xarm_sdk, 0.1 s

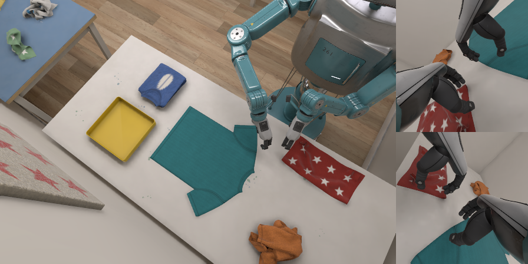R 550 -60 93, 1 0 -100, 56 83 0, 51, tips 15 14 124, 21 80 126, 4 80 126. L 484 31 91, 0 0 -100, -97 -25 0, 51, tips 15 -14 124, 21 -80 126, 4 -80 126. Base. Camera 989 -16 1196, -25 -25 -94, -61 79 -5
right.set_servo_cartesian([550.5, -59.5, 92.6, 179.8, 0.2, 146.2])
right.set_gripper_position(450)
right.move_thumb(14.8, 13.9, 124.2)
right.move_index(21.2, 79.7, 125.7)
right.move_middle(4.1, 79.6, 125.7)
left.set_servo_cartesian([483.9, 31.3, 91.5, -179.9, 0.0, -75.7])
left.set_gripper_position(451)
left.move_thumb(14.7, -13.9, 124.5)
left.move_index(21.1, -79.9, 125.8)
left.move_middle(4.1, -79.7, 125.8)
base.move(0.0, 0.0, 0.0)

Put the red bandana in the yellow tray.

right.set_servo_cartesian([550.5, -59.5, 92.5, 179.8, 0.2, 146.2])
right.set_gripper_position(453)
right.move_thumb(14.9, 13.6, 124.2)
right.move_index(21.2, 79.5, 125.7)
right.move_middle(4.2, 79.1, 125.6)
left.set_servo_cartesian([483.8, 31.2, 91.4, -179.9, 0.0, -75.7])
left.set_gripper_position(454)
left.move_thumb(14.8, -14.3, 124.5)
left.move_index(21.1, -79.8, 125.8)
left.move_middle(4.2, -79.4, 125.8)
base.move(2.1, -7.5, 1.6)
